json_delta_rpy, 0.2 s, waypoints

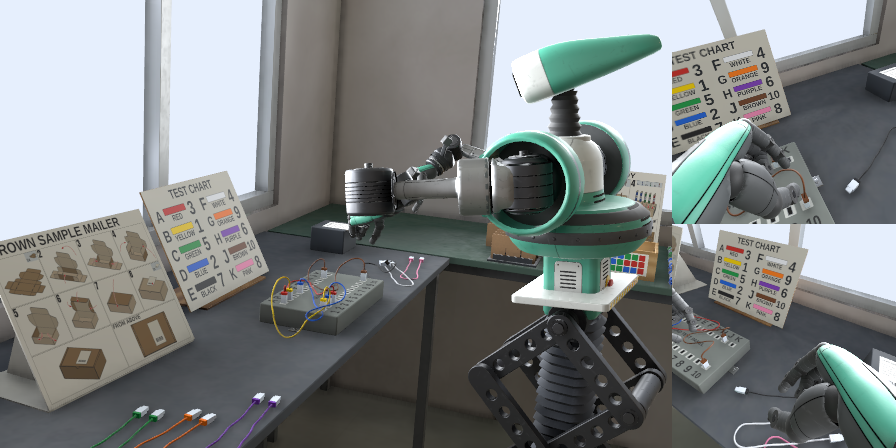R 542 -364 204, -17 47 -86, 93 36 1, 10, tips 15 29 124, 15 64 125, 6 44 74, -10 41 66, -22 39 60. L 534 -106 161, 18 -43 -89, -98 -15 -12, 9, tips 15 -30 124, 16 -64 125, 6 -43 74, -10 -40 66, -21 -39 60. Base. Camera -427 1720 635, 49 -85 -21, -86 -51 6

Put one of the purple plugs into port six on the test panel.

{"right": {"position": {"x": 0.0, "y": 0.2, "z": -0.1}, "thumb": {"thumb_x": 0.0, "thumb_y": 0.1, "thumb_z": 0.0}, "index": {"index_x": -0.5, "index_y": -0.1, "index_z": -0.2}, "middle": {"middle_x": -0.1, "middle_y": 0.1, "middle_z": 0.2}, "ring": {"ring_x": 0.0, "ring_y": 0.1, "ring_z": 0.1}, "little": {"little_x": 0.2, "little_y": 0.0, "little_z": -0.1}}, "left": {"position": {"x": 0.0, "y": -0.1, "z": -0.3}, "thumb": {"thumb_x": -0.1, "thumb_y": -0.2, "thumb_z": 0.0}, "index": {"index_x": -0.1, "index_y": 0.3, "index_z": 0.0}, "middle": {"middle_x": -0.1, "middle_y": -0.2, "middle_z": -0.7}, "ring": {"ring_x": -0.2, "ring_y": -0.1, "ring_z": -0.8}, "little": {"little_x": 0.3, "little_y": 0.1, "little_z": 0.1}}, "base": {"forward": -2.0, "left": 9.0, "turn_left": 0.1}}
